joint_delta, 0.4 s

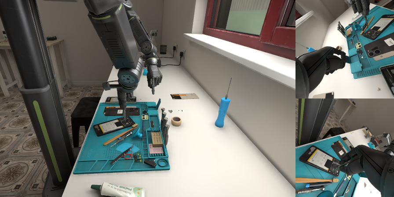R joints 48 69 -114 97 -47 23 63, 254 -292 855, 2 0 -100, -8 100 0, 3, tips 12 31 104, 20 45 106, 5 47 105, -8 35 52, -18 34 47. L joints 58 -2 -120 53 113 -18 -44, 421 -119 842, -6 0 -100, -13 99 1, 0, tips 28 -65 79, 24 -89 104, 5 -33 54, -8 -32 49, -18 -31 46. Torso joints 924. Base. Camera 190 -866 1180, 24 86 -45, 96 -26 2

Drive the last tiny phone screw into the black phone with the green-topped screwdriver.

R619362422443245798355497t501503499i500498499m500499500r500500500l500500500 L500500499501500501501500t500500500i500497498m500500500r500500500l500500500 B500500500
